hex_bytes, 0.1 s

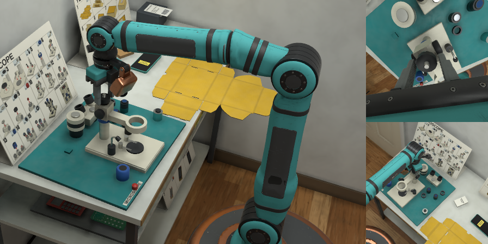R -153 962 1306, 0 100 0, 64 0 77, 47. Camera 1158, 6 62 78, 100 -10 0

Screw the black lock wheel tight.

800800800800800800F03
